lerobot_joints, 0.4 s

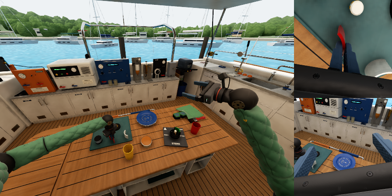R joints 21 43 2 142 -119 61 -4, 630 -238 568, 76 63 -16, 65 -72 26, 110. L joints 45 53 -66 105 62 -84 -77, 694 305 55, 0 0 -100, 82 -58 0, 5. Torso joints 791. Camera 151 0 812, 84 0 -54, 0 -100 0
{"right_j1.pos": 20.8, "right_j2.pos": 42.9, "right_j3.pos": 2.0, "right_j4.pos": 141.8, "right_j5.pos": -118.7, "right_j6.pos": 60.7, "right_j7.pos": -4.4, "right_grip.pos": 100, "left_j1.pos": 44.9, "left_j2.pos": 52.6, "left_j3.pos": -65.9, "left_j4.pos": 104.8, "left_j5.pos": 61.5, "left_j6.pos": -83.5, "left_j7.pos": -77.3, "left_grip.pos": 5, "t1.pos": 791.1}

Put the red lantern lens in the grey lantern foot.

{"right_j1.pos": 20.8, "right_j2.pos": 42.9, "right_j3.pos": 2.0, "right_j4.pos": 141.7, "right_j5.pos": -118.6, "right_j6.pos": 60.7, "right_j7.pos": -4.4, "right_grip.pos": 100, "left_j1.pos": 47.9, "left_j2.pos": 50.6, "left_j3.pos": -63.8, "left_j4.pos": 108.2, "left_j5.pos": 63.4, "left_j6.pos": -89.8, "left_j7.pos": -67.8, "left_grip.pos": 0, "t1.pos": 791.0}
